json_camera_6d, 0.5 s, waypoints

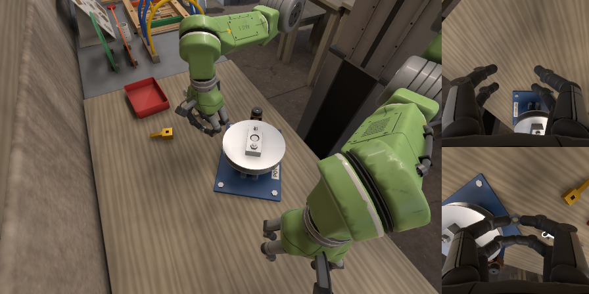R -38 -56 632, 1 59 80, -79 -49 37, 12, tips 19 -14 130, 18 14 130, -18 6 130, -18 -6 130. L 135 190 408, 0 60 80, -98 -14 11, 62, tips 18 39 147, 18 -39 146, -18 -39 146, -18 39 146. Base. Camera 1416, 0 -60 -80
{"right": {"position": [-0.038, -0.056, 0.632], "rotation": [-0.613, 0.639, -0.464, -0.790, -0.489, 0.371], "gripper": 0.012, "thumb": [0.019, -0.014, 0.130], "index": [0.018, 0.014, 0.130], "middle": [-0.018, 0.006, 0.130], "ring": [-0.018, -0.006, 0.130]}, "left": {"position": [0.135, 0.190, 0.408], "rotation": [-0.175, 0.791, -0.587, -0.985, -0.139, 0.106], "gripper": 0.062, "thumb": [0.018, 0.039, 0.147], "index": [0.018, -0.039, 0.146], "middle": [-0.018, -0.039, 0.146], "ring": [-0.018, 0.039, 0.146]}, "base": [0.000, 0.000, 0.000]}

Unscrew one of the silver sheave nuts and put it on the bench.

{"right": {"position": [-0.086, 0.006, 0.709], "rotation": [-0.665, 0.601, -0.444, -0.747, -0.534, 0.396], "gripper": 0.000, "thumb": [0.019, -0.008, 0.127], "index": [0.018, 0.006, 0.126], "middle": [-0.018, -0.002, 0.125], "ring": [-0.018, 0.001, 0.125]}, "left": {"position": [0.135, 0.190, 0.408], "rotation": [-0.175, 0.791, -0.587, -0.985, -0.139, 0.107], "gripper": 0.062, "thumb": [0.018, 0.039, 0.147], "index": [0.018, -0.039, 0.147], "middle": [-0.018, -0.039, 0.147], "ring": [-0.018, 0.039, 0.147]}, "base": [0.000, 0.000, 0.000]}
